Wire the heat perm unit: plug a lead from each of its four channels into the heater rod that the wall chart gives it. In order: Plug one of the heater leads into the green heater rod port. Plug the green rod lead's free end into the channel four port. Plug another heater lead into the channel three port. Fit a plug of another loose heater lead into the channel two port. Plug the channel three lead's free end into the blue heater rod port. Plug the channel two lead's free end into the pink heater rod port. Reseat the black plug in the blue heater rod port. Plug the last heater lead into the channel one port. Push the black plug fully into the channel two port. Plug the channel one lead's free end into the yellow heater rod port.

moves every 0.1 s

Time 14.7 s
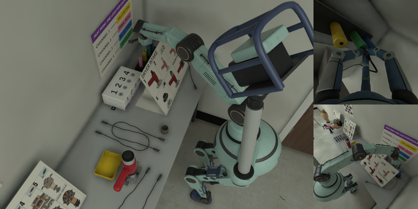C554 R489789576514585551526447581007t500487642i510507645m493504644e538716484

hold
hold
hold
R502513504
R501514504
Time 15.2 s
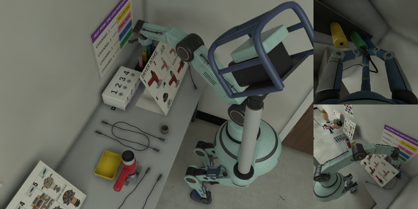C554 R489789576514585551526447581007t500487642i510508645m493505644e538716484

R501509503
R500504502
R500500501
R500497501
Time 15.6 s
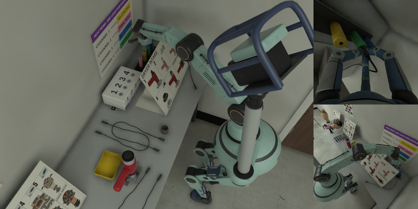C554 R489789576514585550526448581007t500486643i511507645m493504644e538716484

hold
R500498500t500516492i474485480m524488481
hold
hold
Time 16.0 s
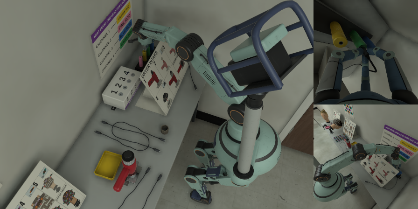C554 R489789576515585550526448581007t500485643i511506645m493503644e538716484

Rt500512494i479489487m519491487
Rt500504498i493496496m507497496
Rt500499500i501500500m499500500
Rt500497500i503502500m497502500
Rt500496500i504503500m496503500
Rt500487502i512508500m485510501
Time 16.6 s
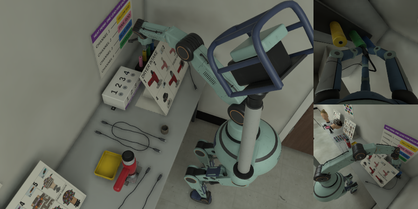C554 R489788576515585551526447581014t500481644i513507646m490504645e538715484

Rt500485502i511507500
Rt500491502
Rt500496502
Rt500503501
